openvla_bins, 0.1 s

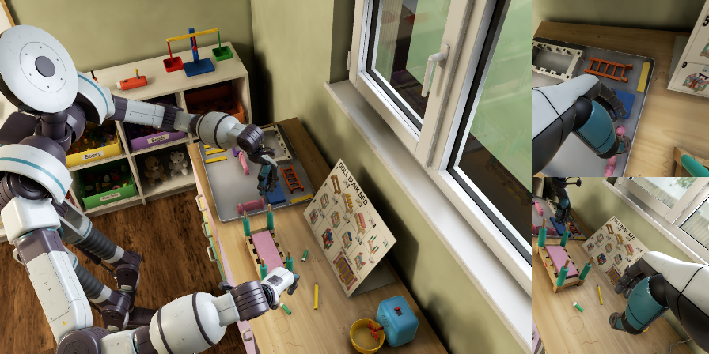R 44 353 1461, 14 60 79, 61 -68 41, 40, tips 22 28 153, 33 88 154, 9 88 154. L -1 50 1999, -7 96 26, -48 19 -86, 41, tips 21 -27 153, 34 -88 155, 9 -88 154. Base. Camera 1564, -5 -70 -71

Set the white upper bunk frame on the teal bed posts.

128 128 128 128 128 128 86 128 128 128 128 128 128 128 128 128 132 120 137 129 142 131 87 128 128 128 128 128 128 128 128 128 128 128 128
